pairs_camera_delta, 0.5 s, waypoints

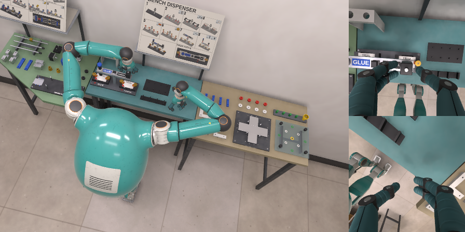R 13 -48 1821, -13 48 87, 88 -35 32, 29, tips 0 -23 146, 12 22 147, -12 22 147. L -285 -280 1810, -10 25 96, 97 24 4, 36, tips 0 27 146, 12 -26 147, -12 -26 146. Base. Camera 2462, 13 -47 -87

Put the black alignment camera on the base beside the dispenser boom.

R: position x=+0 y=+0 z=+0 grip=-1 thumb thumb_x=+0 thumb_y=+0 thumb_z=+0 index index_x=+0 index_y=+1 index_z=-1 middle middle_x=+0 middle_y=+1 middle_z=-1 | L: position x=-131 y=+28 z=-38 rotation rx=-1.4 ry=-9.3 rz=-28.7 grip=+1 thumb thumb_x=+0 thumb_y=-1 thumb_z=+0 index index_x=+0 index_y=+0 index_z=+0 middle middle_x=+0 middle_y=+0 middle_z=+0 | base forward=+0 left=+0 turn_left=+0.0
